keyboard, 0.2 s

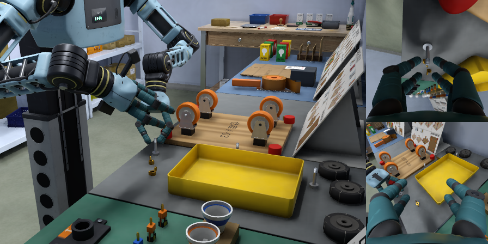R -64 266 834, 69 53 50, 50 16 -85, 74, tips 19 -46 131, 19 45 131, -19 45 131, -19 -45 131. L -84 421 1032, -3 87 -49, 100 0 -5, 22, tips 19 19 131, 19 -19 131, -19 -19 131, -19 18 131. Base. Camera 1316, 0 34 94, 100 1 0

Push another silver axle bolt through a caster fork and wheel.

L> x10 thumb 0 -5 0 index 0 5 0 middle 0 5 0 ring 0 -7 0
